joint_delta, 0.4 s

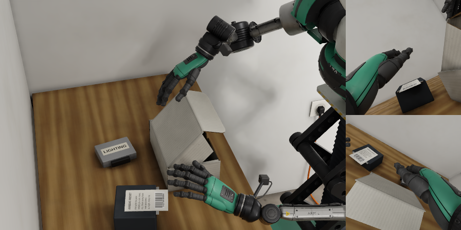R joints 55 36 -37 117 38 -96 58, 523 -111 218, 4 20 -98, 99 -11 2, 23, tips 69 88 87, 31 122 115, 5 130 121, -20 122 116, -44 103 100. L joints 21 31 -24 88 -19 19 63, 616 128 112, 68 -59 -44, -44 15 -89, 23, tips 69 -88 87, 31 -122 114, 6 -130 121, -20 -122 116, -44 -103 100. Torso joints 254. Base. Camera 968 1063 1133, -25 -75 -61, -94 33 -1

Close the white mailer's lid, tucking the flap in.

R533476472476500460482501t500500500i500500500m500500500r500500500 L500500500500501499500501t499500500i500500500m500499500r500500500 B500500500
